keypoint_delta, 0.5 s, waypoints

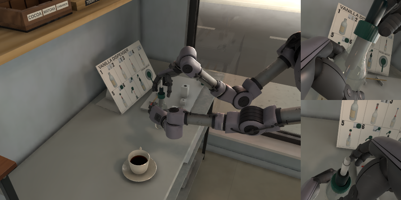R 55 706 1099, -17 93 -32, -65 14 75, 79, tips 15 0 124, 25 93 125, 5 94 125, -11 40 66, -27 37 60. L 59 803 1097, 24 41 88, 91 23 -35, 50, tips 16 -14 124, 23 -79 125, 5 -79 125, -14 -79 122, -34 -74 109. Base. Camera 1694, 0 57 82, 100 0 0

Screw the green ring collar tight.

R483500496533501527529497454t500510500i499489500m500489500r499500500l500500500 L500500499505501499495500502t500503500i500496500m500497500r500496500l499497500 B500500500
